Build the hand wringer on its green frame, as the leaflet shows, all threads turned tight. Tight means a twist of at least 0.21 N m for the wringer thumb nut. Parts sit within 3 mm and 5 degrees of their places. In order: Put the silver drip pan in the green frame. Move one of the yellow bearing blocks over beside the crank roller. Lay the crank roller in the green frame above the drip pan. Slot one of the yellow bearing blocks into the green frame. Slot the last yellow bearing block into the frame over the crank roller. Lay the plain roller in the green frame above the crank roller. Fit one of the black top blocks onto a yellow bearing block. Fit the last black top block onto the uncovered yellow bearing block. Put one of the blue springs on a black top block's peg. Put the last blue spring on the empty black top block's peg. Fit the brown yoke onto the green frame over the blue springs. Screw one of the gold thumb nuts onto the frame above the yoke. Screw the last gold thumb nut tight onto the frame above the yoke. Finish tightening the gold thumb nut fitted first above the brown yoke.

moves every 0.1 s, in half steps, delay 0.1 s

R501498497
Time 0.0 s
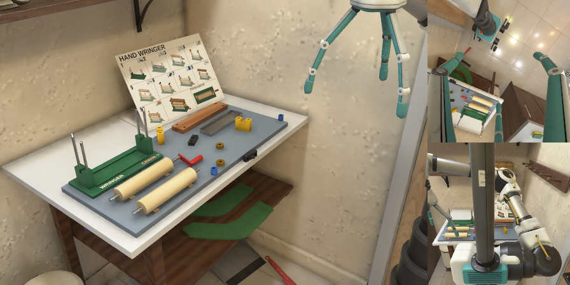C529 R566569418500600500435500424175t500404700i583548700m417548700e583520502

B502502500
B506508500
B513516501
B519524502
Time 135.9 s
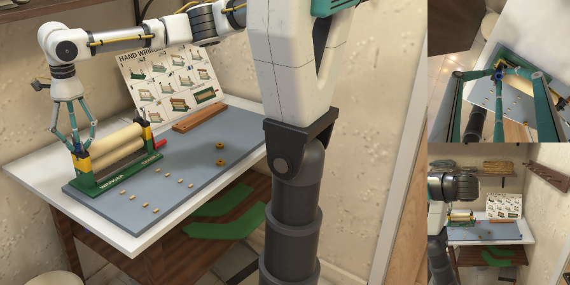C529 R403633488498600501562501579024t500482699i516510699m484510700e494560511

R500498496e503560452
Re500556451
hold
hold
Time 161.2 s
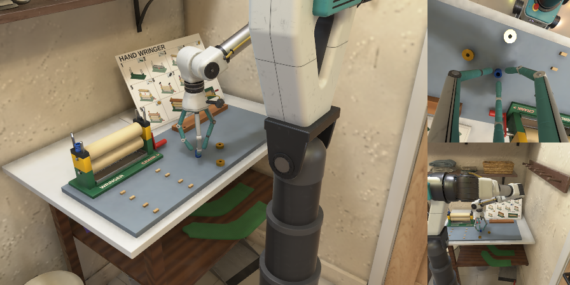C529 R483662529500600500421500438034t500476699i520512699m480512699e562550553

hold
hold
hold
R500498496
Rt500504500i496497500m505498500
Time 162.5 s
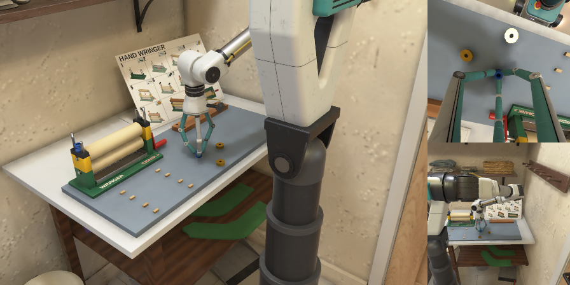C529 R483665529500600501421500438015t500485698i512507698m489507699e561551552

R497480499
R493462498i489493496
R480440499500498500500
R466424500500494500500e484462508
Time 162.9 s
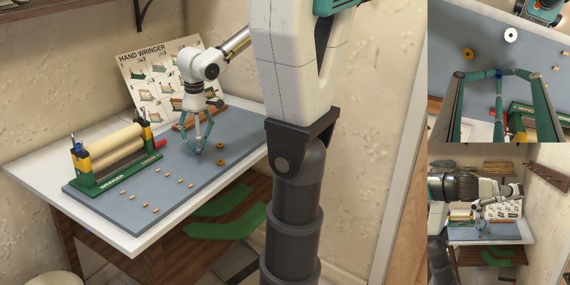C529 R482663529500600501421500438015t500485698i512507698m489506699e562550553

R445406502500492500500
R429394504499488498500
R418386504499488498500
R413384503499486498500
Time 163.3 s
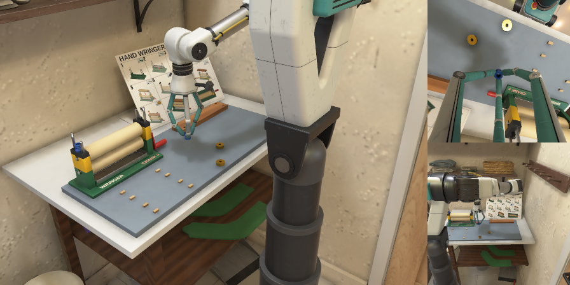C529 R475649530500600500424500435015t500485698i512507698m489506699e557544554

R414384505500486500500e441448497
R418386504500488500500e442448494
R429400504500490500500e450452493
R441418501500490500500e459464492
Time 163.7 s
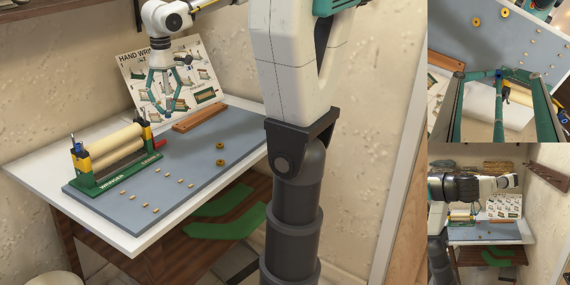C529 R460630532500600500429500429015t500485698i512507698m489506699e546535554

R458442501e467472493
R470458499500494500500
R476472499
R476478499500496500500
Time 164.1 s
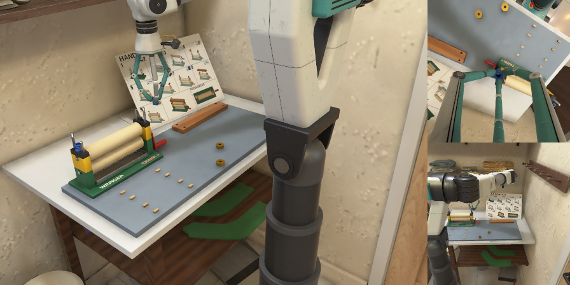C529 R451618532500600500433500426015t500485698i512507698m489506699e540530552

R466484500500496500500
R458488501500494500500
R455492500500492500500
R460496501i489492496
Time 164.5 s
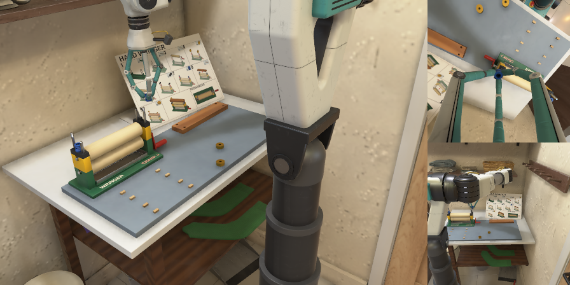C529 R445616533500600499435500424015t500485698i512507698m489506699e535529551

R468504500501494502500
R474508499
R483508500
hold
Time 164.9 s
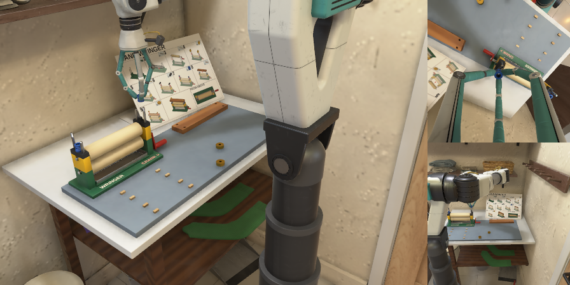C529 R440616533500600499437500422015t500485698i512506698m489506699e530529549

hold
hold
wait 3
R496512495501500497500
R494524496
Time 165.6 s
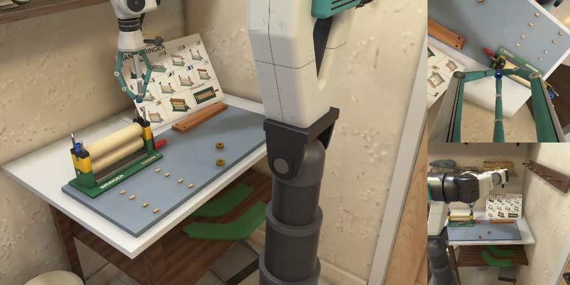C529 R439617533500600500438499422015t500485698i512506698m489506699e529530548

R495536493500500496500
R498538494501500497500
R500542496
R501542497
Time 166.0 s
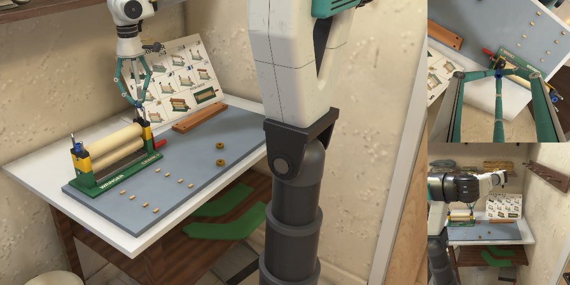C529 R438622533502600500438501422015t500485698i512506698m489506699e527533547

R501540497
R501540497e494514496
R501534497e494512496
R499524498
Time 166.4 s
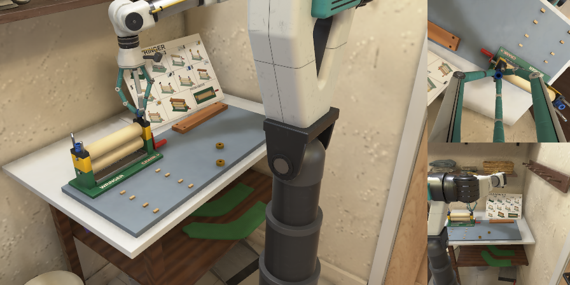C529 R438629533502600500438501422015t500485698i512506698m489506699e526536546

hold
R501506497t500506498i493495497m506495497
Rm506495498
hold
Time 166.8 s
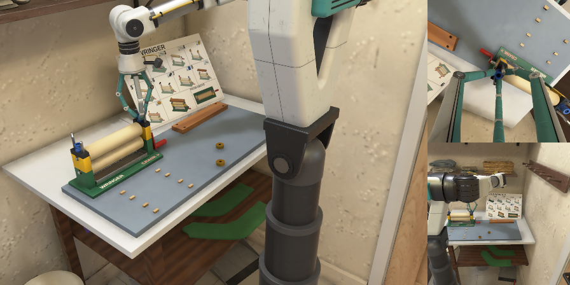C529 R438633533502600500438501422015t500485698i512506698m489506698e525537546

Rt500507498i492495497m507495497
Rt500508498i491494497m509494497
Rt500504499i495497499m505497499
Rt500499500i500499500m500500501
Ri501500500m499500500
Rt500498500i501501500m498501500
Ri501501500
hold
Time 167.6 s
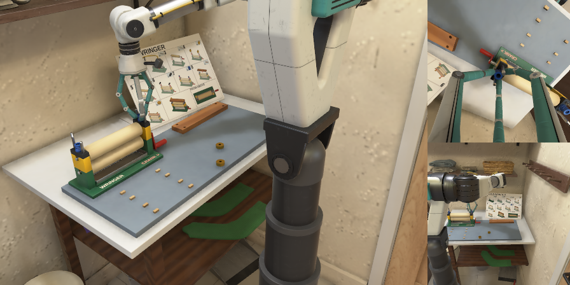C529 R438633533502600500438501422018t500483699i514507699m488508699e525537546

hold
Rt500501500
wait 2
R500478496
R500458496
R501438497
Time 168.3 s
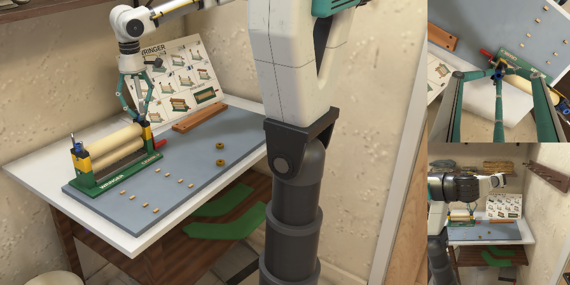C529 R438632533502600500438501422019t500483699i514508699m487508699e525537546

R502428499500498500500t500498500i502501500m497502500
R504432505500494500500t500491500i508505500m491505500
R509444507500490500500t500486500i512508500m487507500
R511462513500490500500t500483501i515509501m485508500
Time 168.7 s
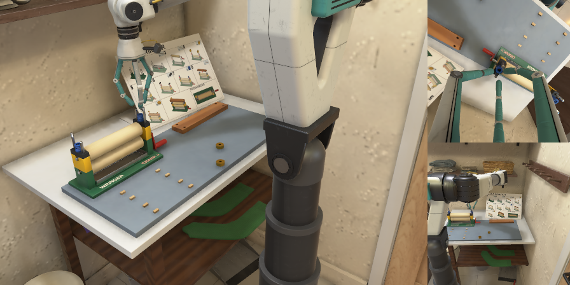C529 R439623533501600500439501421027t500480699i517509699m483510699e527532547

R514478514500488500500t500483501i515509501m484509500
R519492521500484500500t500483500i516509500m484509500
R524502529500476500500t500484500i515508500m485508500
R534516543500468500500i510506500e533504513
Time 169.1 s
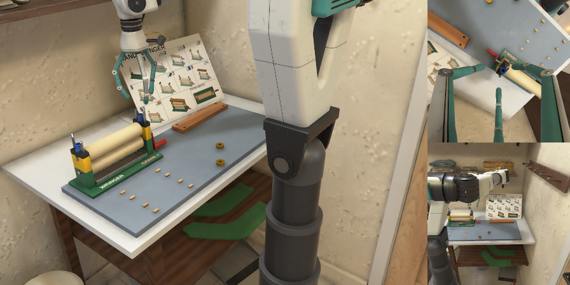C529 R441618537501600500446501416078t500454699i539522700m461523699e530530549

R544528554500460500500e543506516
R550536562500454500500m499501500
R553542565500452500500
R553544565500452500500
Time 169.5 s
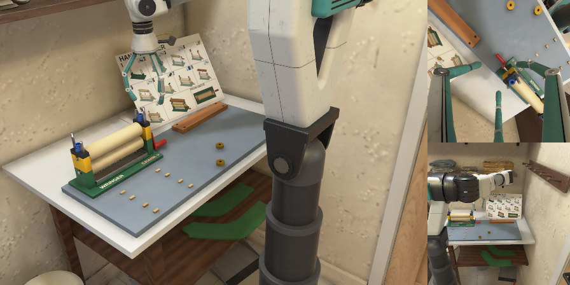C529 R448623547501600500467501406093t500447700i546527700m454526699e536531551

R553546565500450500500
R552544568500450500500
R552544568500450500500
R554546567500452500500e539514506
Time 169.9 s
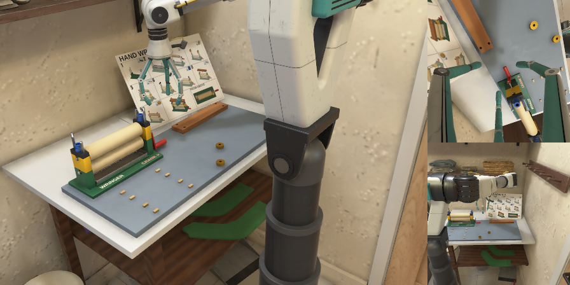C529 R457631558501600500495500400093t500447700i546527700m454526699e544534553

R553546565500452500500e536512505
R553544565500450500500e536514503
R553544565501450502500e529518504
R554544567501450502500e527518503
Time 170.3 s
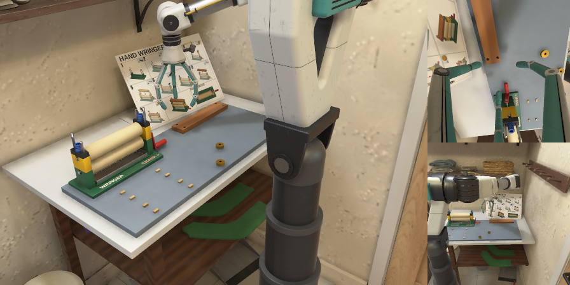C529 R466639570501600500523499403093t500447700i546527700m454526699e551537554

R554544567501450502500e522518502
R553546565500450500500
R551544566500452500500
R551544566501452502500
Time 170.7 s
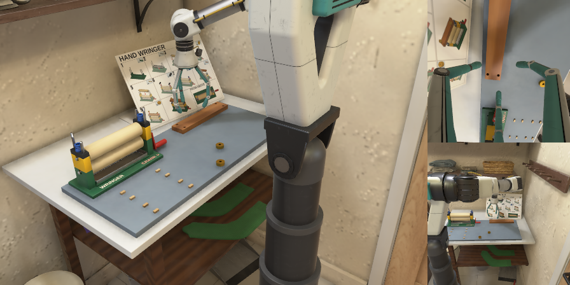C529 R475647582501600499550499413093t500447700i546527700m454526699e555539554

R553542565503452501500
R548540559503456501500
R540538549502462499500
R528534534500472500500
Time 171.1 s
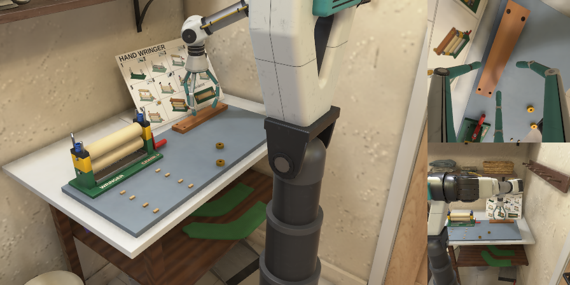C529 R483655593500600500571500430093t500447700i546527700m454526699e558543554

R517532521500482500500
R510522509
hold
hold
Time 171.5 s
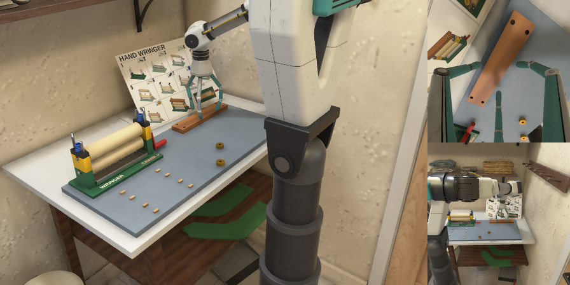C529 R486660597500600499578499437093t500447700i546527700m454526699e557546553

hold
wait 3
R500508496
R500518496503498501500e489508498
R500526496
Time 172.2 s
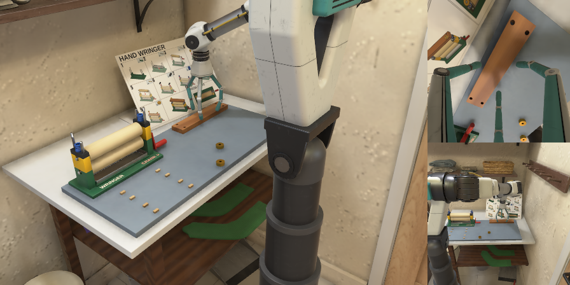C529 R486661597500600500578500437093t500447700i546527700m454526699e557547553

R500524496
R499516496
R500508496500500500500
hold
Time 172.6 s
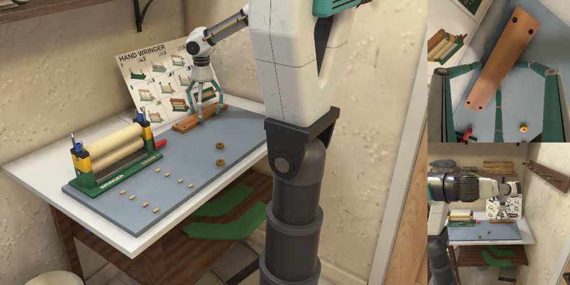C529 R486665597500600500579500438093t500447700i546527700m454526699e555548553

hold
hold
Rt500506500i495497500m505497500
Rt500511500i491494500m510494500
Rt500512500i490494500m510494500
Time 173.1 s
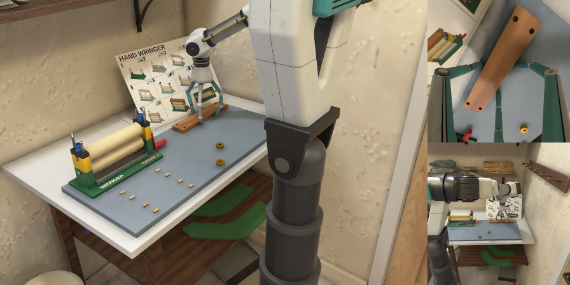C529 R486666597500600500579500438087t500451700i543525700m457525699e555548553

Rt500501500i499499500m501499500
Rt500504499i496497499m504498499
Rt500510498i489493498m511493498
Rt500516497i482489496m518489496
Ri486490497m513490497
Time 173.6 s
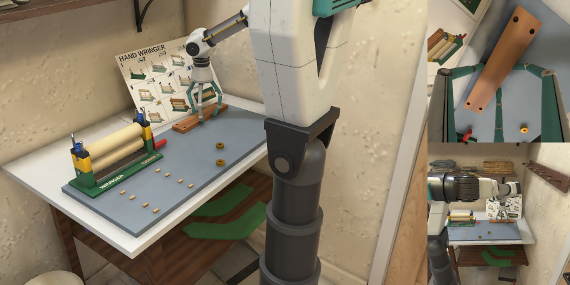C529 R486666597500600500579500438073t500456699i537522699m464521699e555548553

Rt500521497i488487498m512487498
Ri493487498m507487498
Rt500520497i494486498m506486498
Ri495485498m505485498
hold
Rt500520497i496485498m504485498
R500494496
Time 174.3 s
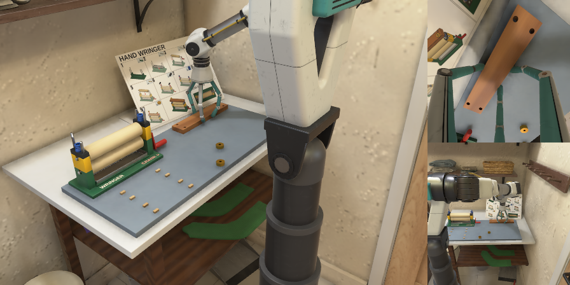C529 R486666597500600500579500438061t500456699i527520698m473519698e555548553

R498480494i497485498m503485498
R496464491
R490442480i499484498m502484498
R480426465
R468414444
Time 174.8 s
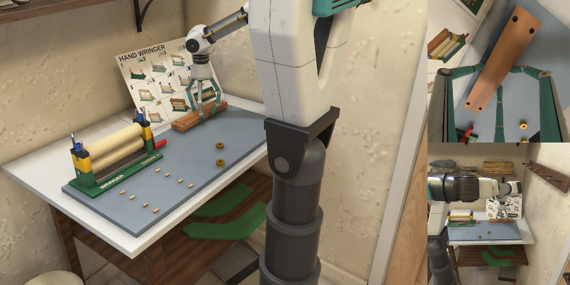C529 R485662596500600500579500438061t500456699i527519699m473519698e557546553

R458404428e512456508
R451398418e503454507
R450396414e496456506
R449396412e489460504
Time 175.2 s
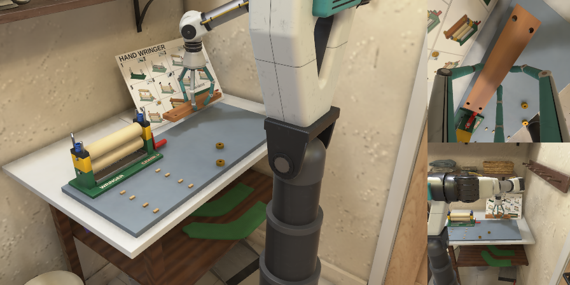C529 R479647586500600501579501438061t500455699i528518699m473518698e559539555

R449396412e488462502
R447396413e479462502
R449398412e477462500
R448412411e467468498
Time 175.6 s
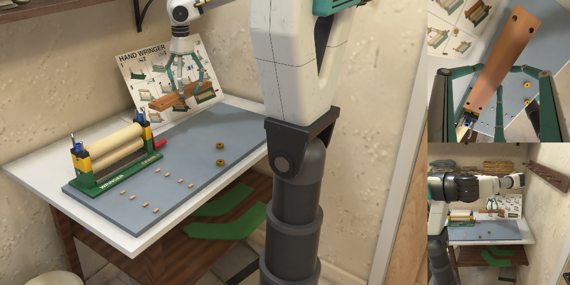C529 R470630572500600501578501438061t500455699i528518699m473518698e558532556

R446428409e462474495
R440450401e448484492
R435468392e440492489
R432480385e432496485
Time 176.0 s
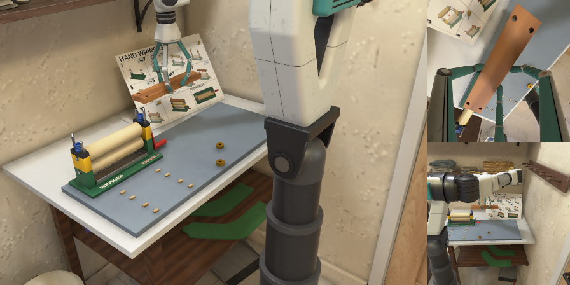C529 R461618557500600501578501438061t500455699i528518699m473518698e551527555

R428486380e419500480
R427490378e418502476
R427488376498500501500e414502471
R427490376e414502467
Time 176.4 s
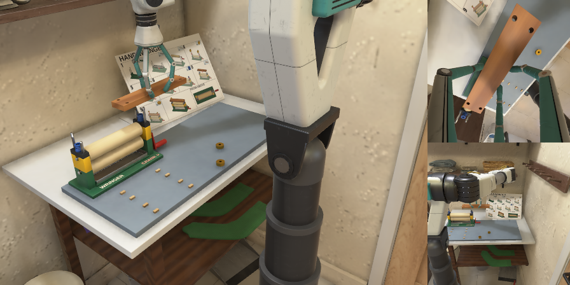C529 R449615538500600501579500438061t500455699i528518699m473518698e538526552

R427490378e410502462
R433490387e413502458
R442494400
R457498427
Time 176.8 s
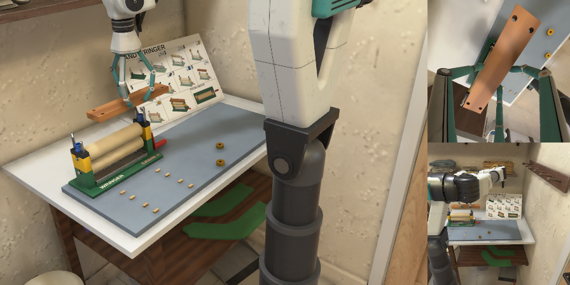C529 R438614520500600500579500438061t500455699i528518699m473518698e523526545

R475506452
R489508476
hold
hold
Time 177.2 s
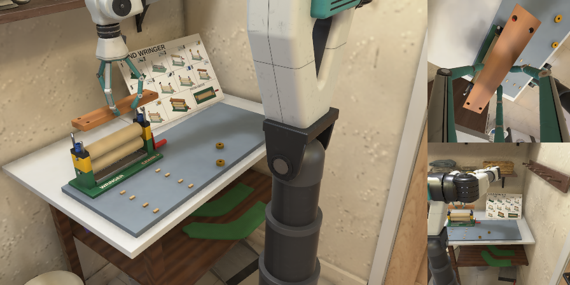C529 R431615508500600500578500438061t500455699i528518699m473518698e516527541

R500498496
hold
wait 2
R489498498502500499500
R476500499502502499500
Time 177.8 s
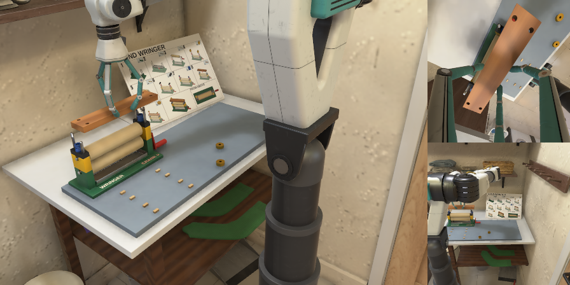C529 R431616508500600500578500438061t500455699i528518699m473518698e515528541

R465504498
R463508497504502500500
R471514496
R481518496
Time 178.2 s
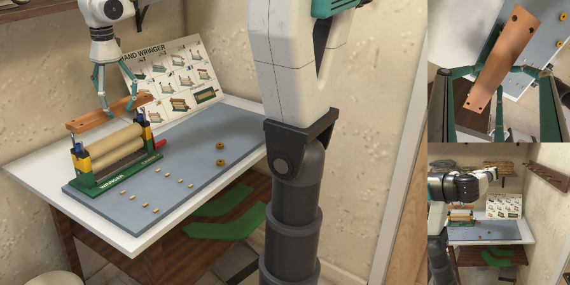C529 R426617508500600500578500437061t500455699i528518699m473518698e511529538

R490520497
R497520499
R499518498
R501516497
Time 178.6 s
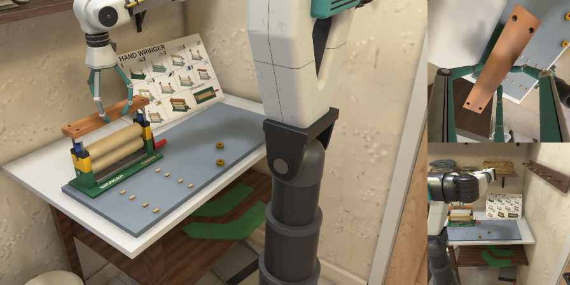C529 R423620508500600502578501437061t500455699i528518699m473518698e509531536

R500510496
hold
hold
Ri498486498m501485498
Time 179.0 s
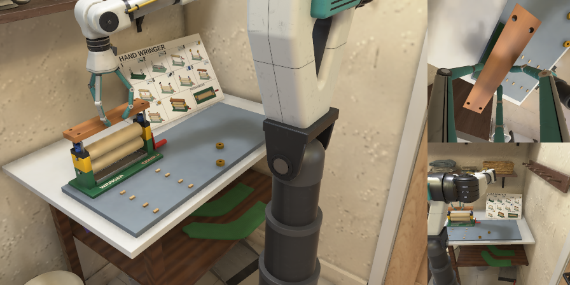C529 R423623508500600502578501437061t500455699i528518699m473518698e509532536

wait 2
R500504496
R500512496
R500520496
R499522496e496510495
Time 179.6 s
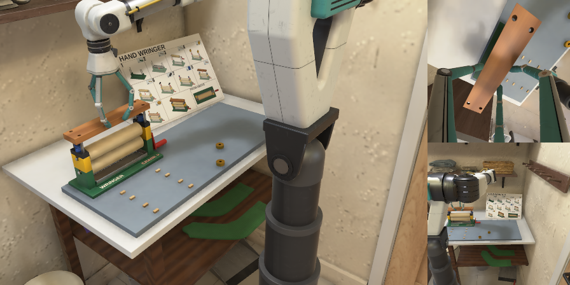C529 R424625508500600502578501437061t500455699i528518698m473518698e509533536

R499520496e497508497
R499516496e497506497
R500510496
hold
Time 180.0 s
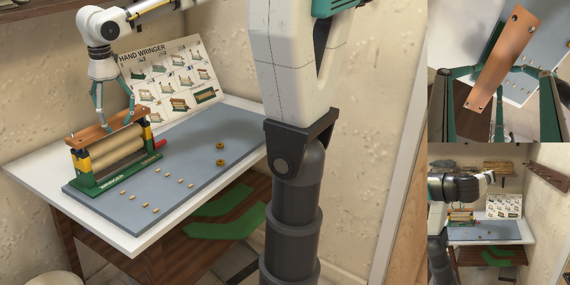C529 R424628508500600502578501437061t500455699i528518698m473518698e508534535

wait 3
R499498496t500511498i499493499m501494499
Rt500499500i499500500m500500501
Ri501500500m499500500
Rt500499500i502501500m498500500
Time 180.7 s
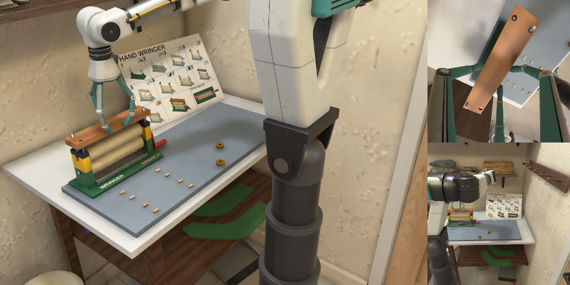C529 R423629508500600502578501437063t500453699i528519699m474519699e508535536

R501498497t500499500i502501500m497500500
Rt500498500i503501500m496501500
Rt500492500i512505500m486506500
Rt500491500i513506501m485507501
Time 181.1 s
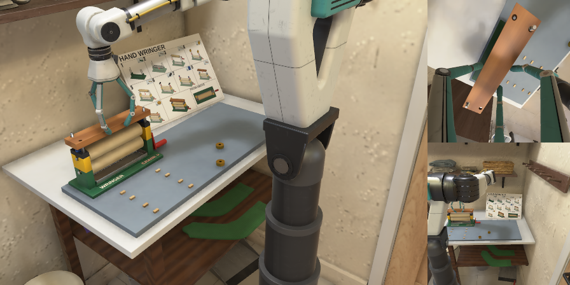C529 R423629508500600502578501437067t500451699i531520699m471520698e508535535

Rt500495500m489505501
Rt500501500i504502500
Rt500504500i502500500m498499500
Rt500504500
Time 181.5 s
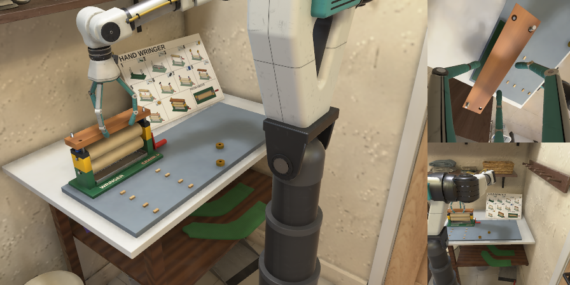C529 R423629508500600502578501437091t500445699i543526699m457526699e508535536

hold
hold
R501482497
R503466497t500503500i498499500m503499500
R512454498t500509500i493496500m508496500
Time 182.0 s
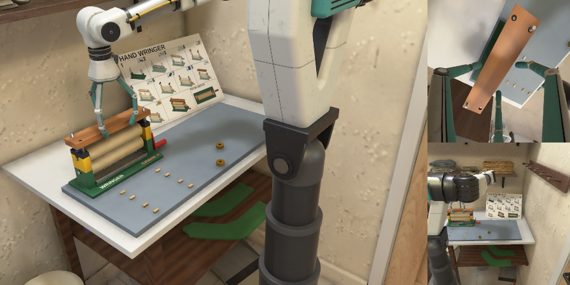C529 R424628508500600502578501437090t500448699i544526699m455525699e508534536

R525456499t500512500i490494500m511494500
R548468501499498498500t500512500i490494500m510494500
R569482506t500512500i490494500m510494500
R595490506t500512500i490494500m510494500
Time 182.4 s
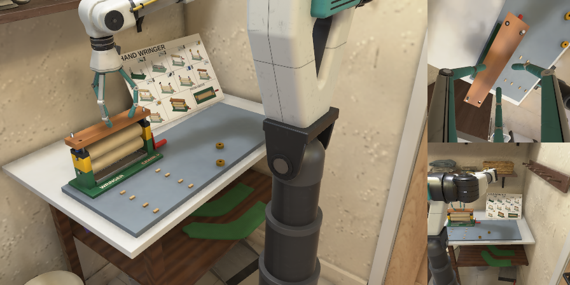C529 R427622509500600502578501437066t500461699i535520700m466520699e512531539

R617498509500498500500t500501500i498499500m502499500e594488554
R628508509498496501500t500505499i492496498m508496498e604498552
R628522509t500502500i498499500m502499500e606502547
R621540507t500504500i496498500m503498500e600520537
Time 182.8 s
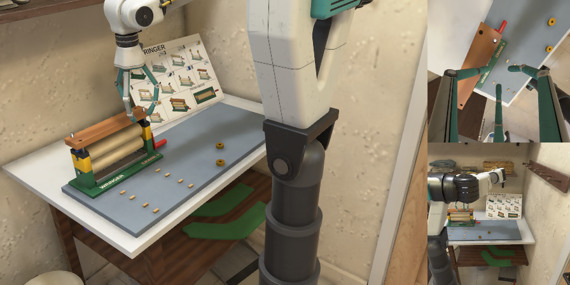C529 R442621510500600502579501438050t500468699i528516700m473516699e526529547

R615560505499498498500t500502500i497498500m502498500e595530530
R611570504499498498500t500508498i489493497m511494497
R610578507499496498500t500501500i498499500m502499500
R610578507i503502501m497502501
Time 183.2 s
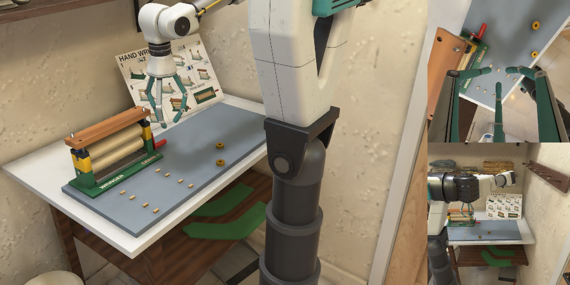C529 R464630512500600501580501440034t500475698i520511698m480511698e543533553

R610580507
R610580507500498500500t500499501
R609580505500496500500
R603576505
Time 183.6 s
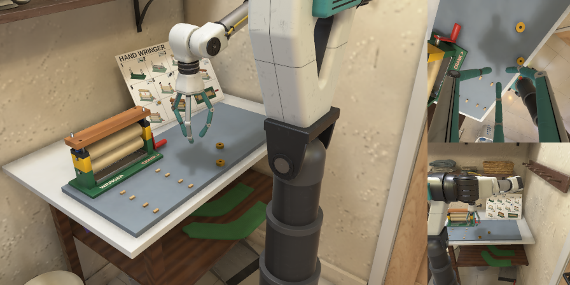C529 R483644514500600501581500441039t500474699i522513699m478513699e558540555

R592572505
R568560504
R543548501
R519530499
